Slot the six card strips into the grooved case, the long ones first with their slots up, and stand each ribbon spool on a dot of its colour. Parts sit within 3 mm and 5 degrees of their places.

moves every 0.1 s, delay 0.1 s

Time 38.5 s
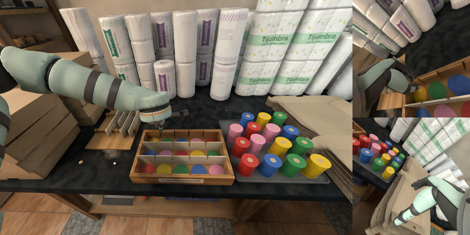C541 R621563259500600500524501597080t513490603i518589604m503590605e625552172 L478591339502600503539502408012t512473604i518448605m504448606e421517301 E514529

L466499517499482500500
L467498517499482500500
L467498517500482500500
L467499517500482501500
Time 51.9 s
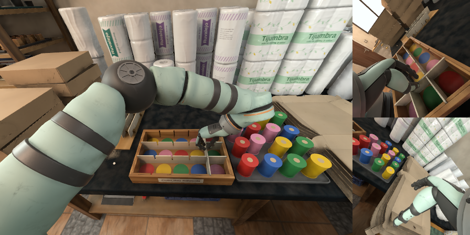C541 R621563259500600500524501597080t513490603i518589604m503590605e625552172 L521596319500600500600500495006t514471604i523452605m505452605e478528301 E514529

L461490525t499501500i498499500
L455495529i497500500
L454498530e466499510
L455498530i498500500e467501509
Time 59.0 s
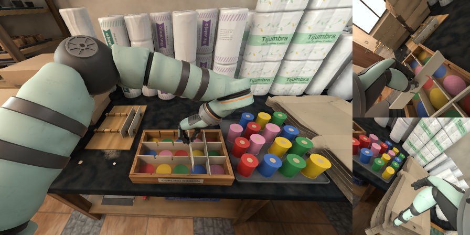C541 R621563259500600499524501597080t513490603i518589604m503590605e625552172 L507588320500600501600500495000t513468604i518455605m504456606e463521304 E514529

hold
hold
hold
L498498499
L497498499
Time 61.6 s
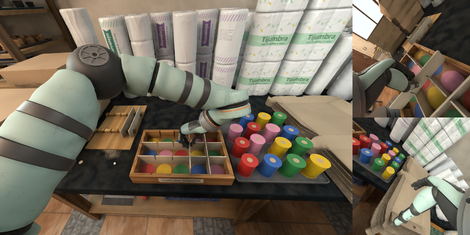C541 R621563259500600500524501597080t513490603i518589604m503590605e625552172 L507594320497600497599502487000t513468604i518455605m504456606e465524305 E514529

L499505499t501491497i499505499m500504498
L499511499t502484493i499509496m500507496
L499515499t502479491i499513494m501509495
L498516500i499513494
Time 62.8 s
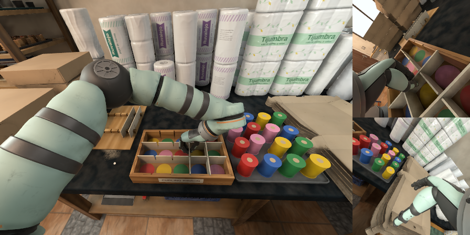C541 R621563259500600500524501597080t513490603i518589604m503590605e625552172 L507603320497600498599502487000t513467604i516456605m505457605e466530307 E514529

L499497499t500501500
L498490499t500501500i500498500m501498500
L498482500t500502500i500498500m501498500
L496477501t500504500i500495500m501494500
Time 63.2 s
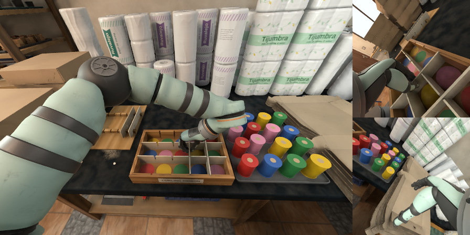C541 R621563259500600499524501597080t513490603i518589604m503590605e625552172 L506600320497600497599502487002t513469604i517454605m506455605e465528306 E514529

L490478504t500504500i500495500m500494500
L477483514500499500500t500502500i501496500m498496500
L465488524500498499500
L458493528m499499500e465497505
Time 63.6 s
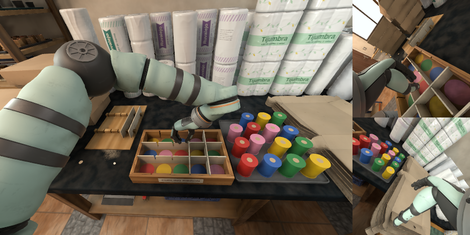C541 R621563259499600500524501597080t513490603i518589604m503590605e625552172 L499592325498600498599502488011t513473604i517449605m505449605e460522305 E514529

L455497529501499500500m499499500
L455499529
L456498529501499500500
L456498529501498500500
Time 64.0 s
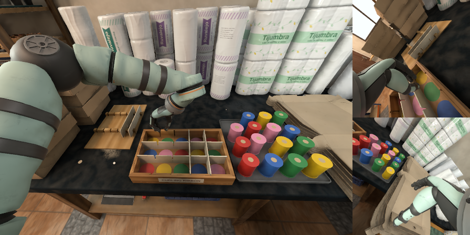C541 R621562259500600500524501597080t513490603i518589604m503590605e625552171 L478590339499600498600501490011t513473604i518449605m504448605e441519306 E514529

L456499530
L456499530501499500500
L455499529
L456499529501499500500
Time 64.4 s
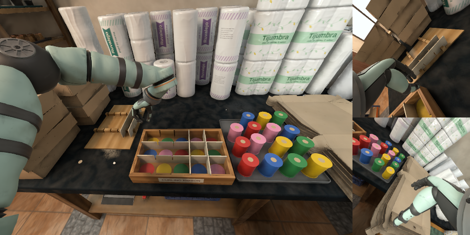C541 R621562259500600500524501597080t513490603i518589604m503590605e625552171 L458591353499600498600501492011t513473604i518449605m504448605e431520305 E514529

L456499529502499500500
L457503529502499499500
L461507526501499499500
L474513518
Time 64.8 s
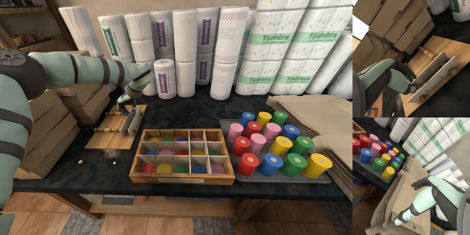C541 R621562259500600500524501597080t513490603i518589604m503590605e626552171 L440592366501600499600499494011t513473604i518449605m504448605e424524305 E514529

L487515509
L495509503
L499502499
hold
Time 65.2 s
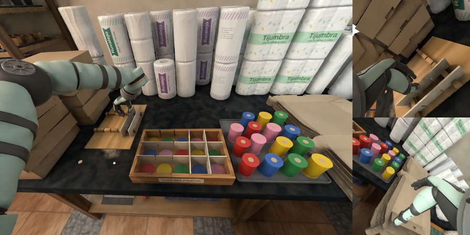C541 R621562259500600499524501597080t513490603i518589604m503590605e625552171 L436597368500600500600500494011t513473604i518449605m504448605e424528306 E514529

hold
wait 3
L500499499
hold
hold
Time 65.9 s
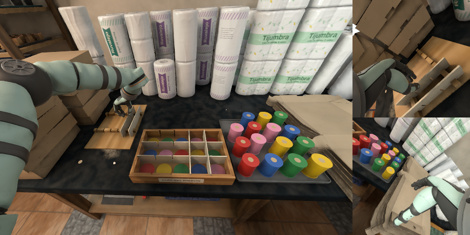C541 R621562259500600500524501597080t513490603i518589604m503590605e625552171 L437597368500600500600500494011t513473604i518449605m504448605e424528306 E514529

hold
L499505499
L499511499
L499513499
L499511499
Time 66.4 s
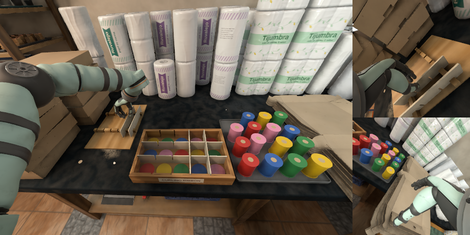C541 R621562259500600500524501597080t513490603i518589604m503590605e625552171 L437601368500600500600500494011t513473604i518449605m504448605e424530307 E514529

L499506499
hold
hold
Lt500498500i500502500m500503500
Lt500496500i500504500m500505500
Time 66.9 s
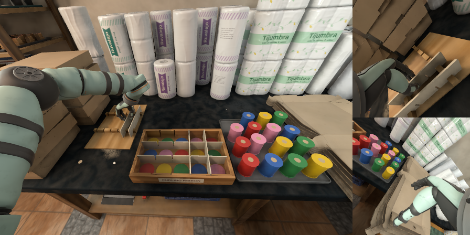C541 R621562259500600500524501597080t513490603i518589604m503590605e625552171 L437603368500600500600500494011t513473604i518449605m504448605e424531308 E514529

Li500504500m500505500
Lt500496500i500504500m500505500
Lt500496500i500505500m500505500
Li500505500m500505500
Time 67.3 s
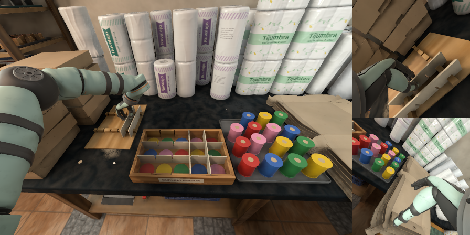C541 R621562259500600499524501597080t513490603i518589604m503590605e625552171 L437603368500600500600500494002t513468604i518453605m504454606e424531307 E514529

Lt500499500i500502500m500501500
Lt500496499i500501499m500501499
L499497499t500496498
L499489499t500494498i500503499m500503499
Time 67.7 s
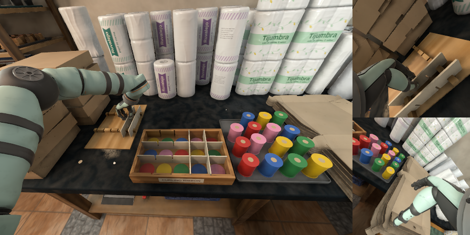C541 R621562259500600500524501597080t513490603i518589604m503590605e625552171 L437603368500600500600500494001t513469605i518455606m504455606e424531308 E514529

L499479499
L500468498
L502462496
L513467486
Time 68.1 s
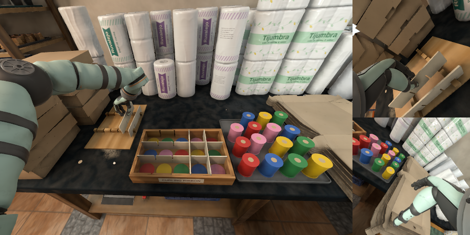C541 R621562259500600499524501597080t513490603i518589604m503590605e626552171 L437595368500600500600500494000t513468604i518455606m503456606e424526306 E514529

L526476476500499501500e505485495
L534486469
L539495465
L540499464
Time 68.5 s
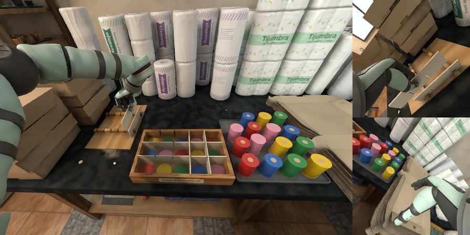C541 R621562259500600499524501597080t513490603i518589604m503590605e626552172 L447584359499600501600501495000t513468604i518455606m503456606e425519303 E514529

L540500463
L540500463499499499500
L540499463
L540499463
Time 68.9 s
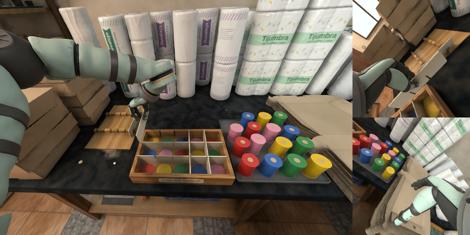C541 R621563259500600499524501597080t513490603i518589604m503590605e625552172 L465584344499600501600501495000t513468604i518455606m503456606e431516303 E514529

L540500463
L540501464
L537502467
L527506474
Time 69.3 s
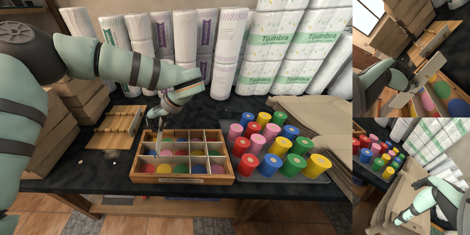C541 R621563259500600499524501597080t513490603i518589604m503590605e625552172 L483585328499600500600501495000t513468604i518455606m503456606e442515304 E514529

L517508483
L507505492
L501501497
hold
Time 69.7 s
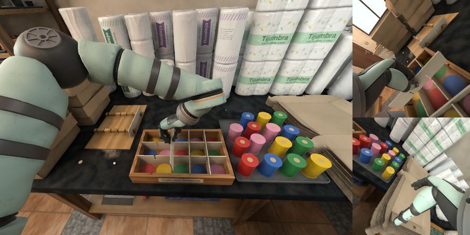C541 R621563259500600499524501597080t513490603i518589604m503590605e625552172 L492587320500600500600500495000t513468604i518455606m503456606e449517305 E514529

hold
L499502500500501502500
L499505500500502505500
L499506500500502506500
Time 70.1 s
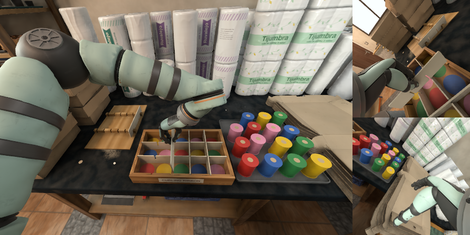C541 R621563259500600500524501597080t513490603i518589604m503590605e625552172 L492589320497600500600503494000t513468604i518455606m503456606e452518305 E514529

L498506500499502506500
L499503499t501495499m500503498
hold
hold
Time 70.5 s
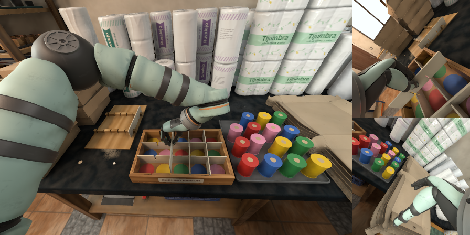C541 R621563259500600500524501597080t513490603i518589604m503590605e625552172 L492591320491600499599509492000t513468605i518455606m503456606e455518305 E514529

L498499499
hold
hold
L498499499
hold
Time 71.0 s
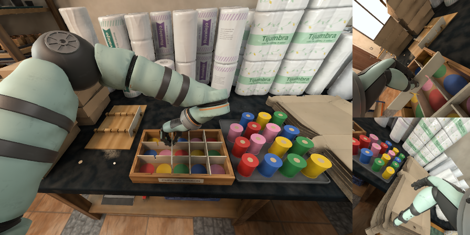C541 R621563259500600500524501597080t513490603i518589604m503590605e625552172 L491591320491600499599509492000t513468605i518455606m503456605e455519305 E514529

hold
hold
L499499499502502499500
L499498499503504498500
L498498499503504497500
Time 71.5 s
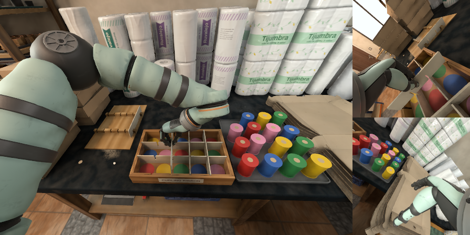C541 R621563259500600499524501597080t513490603i518589604m503590605e625552172 L492591320492600501599508490000t513468605i518455606m503456605e454518305 E514529

L498498499502504497500
Le495503502
L499499499
hold
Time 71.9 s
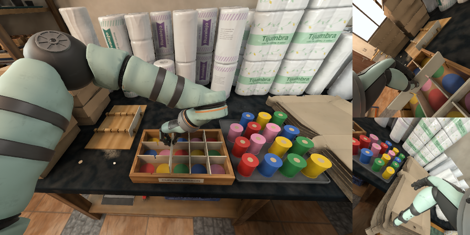C541 R621562259500600500524501597080t513490603i518589604m503590605e625552172 L492591320495600503599506486000t513468605i518455606m503456605e452518305 E514529

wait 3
L499498499
hold
hold
L499501499
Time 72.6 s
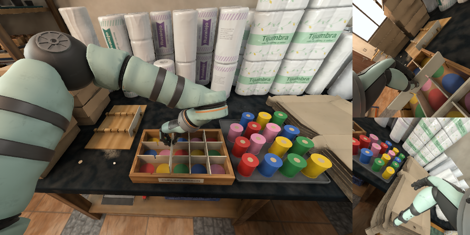C541 R621562259500600500524501597080t513490603i518589604m503590605e625552172 L492591320495600503599506486000t513468605i518455606m503456605e452519305 E514529

L498503499
L498504499
L499504499
L499503500
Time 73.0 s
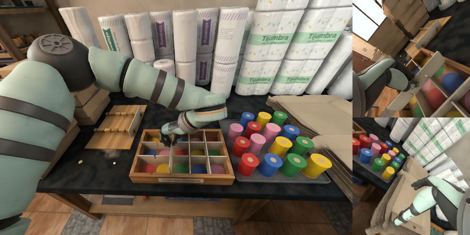C541 R621562259500600500524501597080t513490603i518589604m503590605e625552172 L491592320495600503599506486000t513468605i518455606m503456605e452520306 E514529

L499501500
hold
hold
L499505499t500493498i499505498m500502499
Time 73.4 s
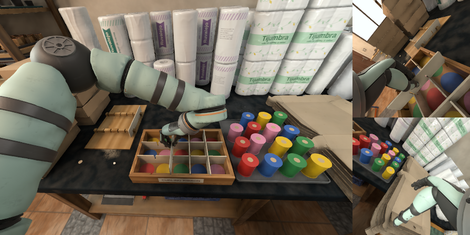C541 R621562259500600499524501597080t513490603i518589604m503590605e625552172 L492593320495600503599506486000t513468605i518455606m503456605e452520306 E514529

L499511499t500486495i499509496m501504498
L499514499t501479491i499514494m501507497
L499515499t502478490i499515493
L499515499
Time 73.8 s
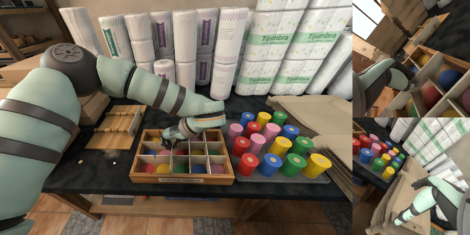C541 R621562259500600500524501597080t513490603i518589604m503590605e625552172 L492599320495600503599506486000t514466604i521456605m504457605e453524308 E514529

L499513500
L498508499m500507496
hold
hold
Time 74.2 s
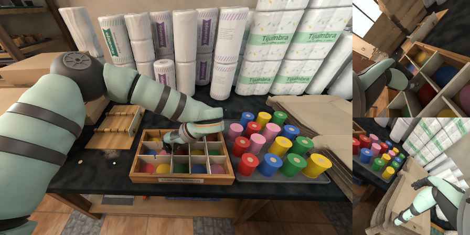C541 R621562259500600500524501597080t513490603i518589604m503590605e625552172 L492602320495600503599506486000t513466604i515456605m504457605e453527308 E514529

L498500499t501484494i502512495m500506498
Lt500495498i501504499m500502499
L498499499t500501500i499500500m500499500
L499497500i498499500
L499491499t500501500i499498500m500498500
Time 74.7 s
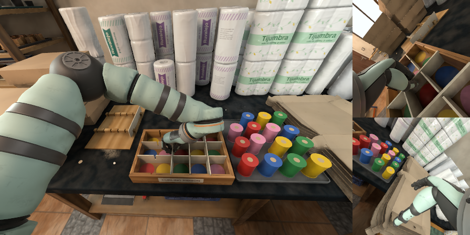C541 R621562259500600500524501597080t513490603i518589604m503590605e625552172 L492602320495600503599506486000t513468605i516455606m504456606e453526308 E514529

L498483499t500502500i499497500m500497500
L497479501t500505500i499494500m500493500
L494479504t500505500i501495500
L484482514500499499500t500503500m500496500
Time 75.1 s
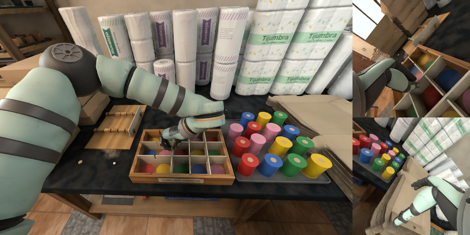C541 R621562259500600500524501597080t513490603i518589604m503590605e625552172 L491595321495600503599506486008t513471605i515450606m504451605e451521306 E514529

L473486526500498499500i502499500
L467492532499498499500
L465496535499498499500i501500500
L464498535500498499500
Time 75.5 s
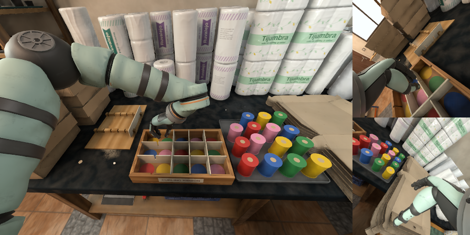C541 R621562259500600500524501597080t513490603i518589604m503590605e625552172 L479591333496600502599504489012t513473605i517449606m504448606e441518305 E514529

L464499535500498499500
L465499535e482507501
L464499535500499499500e484509502
L464499535500498499500e487510502
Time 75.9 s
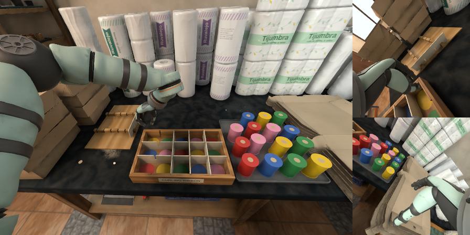C541 R621562259500600500524501597080t513490603i518589604m503590605e625552172 L464591349498600501600502491012t513473605i517449606m504448606e432520306 E514529

L465500535500498499500
L466504534
L469508530501499499500
L479513519
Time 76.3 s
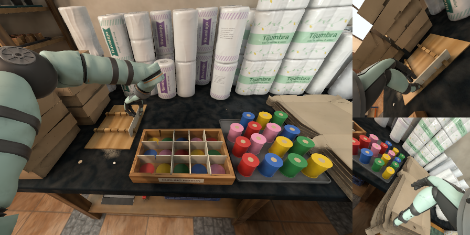C541 R621562259500600500524501597080t513490603i518589604m503590605e625552171 L449592364500600499600500494012t513473605i517449606m504448606e429525307 E514529

L490515509
L497509503
hold
hold
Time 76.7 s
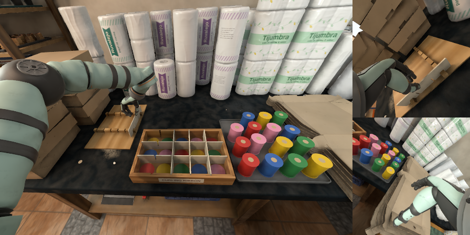C541 R621562259500600500524501597080t513490603i518589604m503590605e626552171 L445597368500600500600500495012t513473605i517449606m504448606e429529308 E514529

hold
hold
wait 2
L500499499
hold
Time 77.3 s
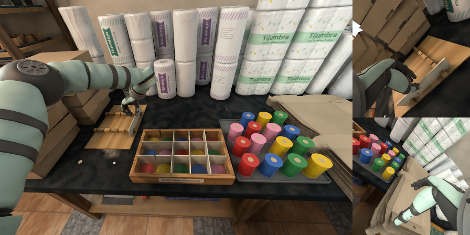C541 R621562259500600499524501597080t513490603i518589604m503590605e625552171 L445597368500600500600500494012t513473605i517449606m504448606e429529308 E514529

L499499499
hold
hold
L499505499
L499511499
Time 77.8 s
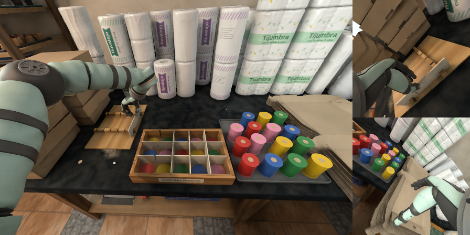C541 R621562259500600500524501597080t513490603i518589604m503590605e625552171 L445598368500600500600500494012t513473605i517449606m504448606e429529308 E514529

L499512499
L499511499
L499506499
L499501499
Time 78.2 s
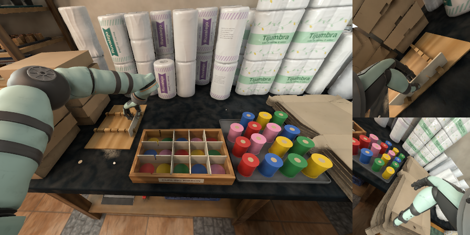C541 R621562259500600499524501597080t513490603i518589604m503590605e625552171 L445603368500600500600500494012t513473605i517449606m504448606e429532309 E514529

hold
Lt500494500i500506500m500506500
hold
Li500507500m500506500
Lt500495500i500506500m500506500
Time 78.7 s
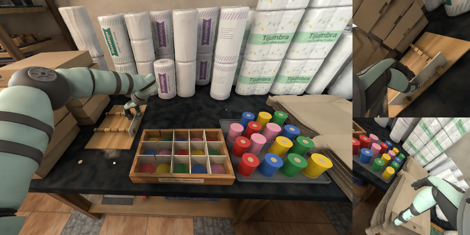C541 R621562259500600500524501597080t513490603i518589604m503590605e625552171 L445603368500600500600500494004t513470605i517452606m504452606e429532309 E514529

L499493499
L499484499t500495498i500504498m500501498
L499475499
L499467498i500501499
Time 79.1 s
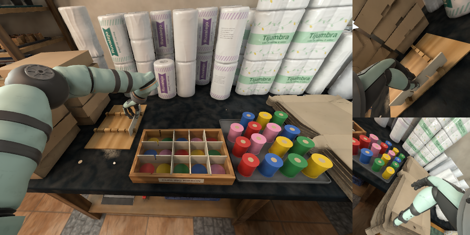C541 R621562259500600499524501597080t513490603i518589604m503590605e625552171 L445599368500600500600500494000t513469605i517457606m504456605e429529308 E514529

L504465491m500501500
L512469480
L519478469499499500500
L525490461
